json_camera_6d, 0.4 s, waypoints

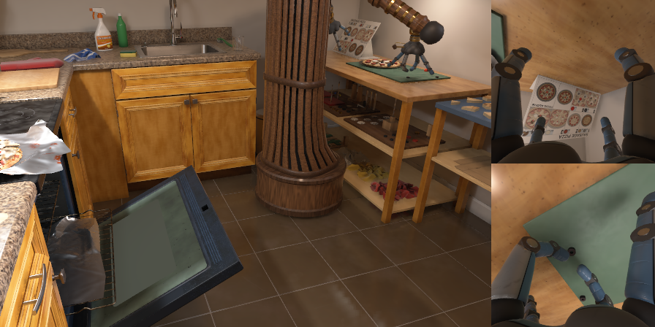R 1000 -565 2368, 0 90 43, 80 -26 54, 28, tips 0 -24 163, 143 0 160, 0 24 163, -146 0 158. L 667 -925 2900, 36 53 77, -91 38 16, 195, tips 0 110 179, 110 0 179, 0 -110 179, -110 0 179. Base. Camera 1353, 0 -90 -43
{"right": {"position": [1.000, -0.565, 2.368], "rotation": [-0.599, -0.350, 0.721, 0.801, -0.258, 0.540], "gripper": 0.028, "thumb": [0.000, -0.024, 0.163], "index": [0.143, 0.000, 0.160], "middle": [0.000, 0.024, 0.163], "ring": [-0.146, 0.000, 0.158]}, "left": {"position": [0.667, -0.925, 2.900], "rotation": [0.212, 0.755, -0.620, -0.910, 0.384, 0.157], "gripper": 0.195, "thumb": [0.000, 0.110, 0.179], "index": [0.110, 0.000, 0.179], "middle": [0.000, -0.110, 0.179], "ring": [-0.110, 0.000, 0.179]}, "base": [0.000, 0.000, 0.000]}

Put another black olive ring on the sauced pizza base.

{"right": {"position": [1.001, -0.537, 2.380], "rotation": [-0.600, -0.346, 0.721, 0.800, -0.257, 0.543], "gripper": 0.028, "thumb": [0.000, -0.023, 0.163], "index": [0.147, 0.000, 0.157], "middle": [0.000, 0.022, 0.163], "ring": [-0.146, 0.000, 0.158]}, "left": {"position": [0.667, -0.925, 2.901], "rotation": [0.212, 0.755, -0.620, -0.910, 0.383, 0.156], "gripper": 0.195, "thumb": [0.000, 0.110, 0.179], "index": [0.110, 0.000, 0.179], "middle": [0.000, -0.110, 0.179], "ring": [-0.110, 0.000, 0.179]}, "base": [0.000, 0.000, 0.000]}
